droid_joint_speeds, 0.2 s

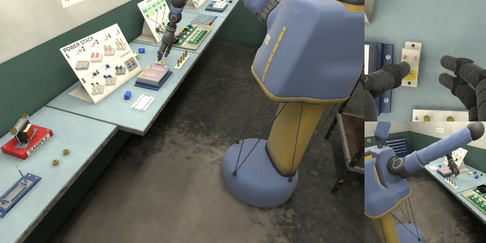R joints 126 47 -130 125 -70 -6 -82, 699 -329 888, 29 -14 -95, -44 -90 0, 45, tips 0 -34 177, 15 33 178, -15 33 178. Torso joints 561. Base. Camera 752 1184 1579, -10 -77 -63, -99 11 3

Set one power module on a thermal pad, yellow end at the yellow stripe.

[0.00, 0.01, 0.02, -0.03, 0.02, 0.05, -0.03, 0.70, 0.000, 0.000, 0.000, 0.000, 0.000, 0.000, 0.000, 0.000, 0.000, 0.000, 0.000, 0.000, 0.00]
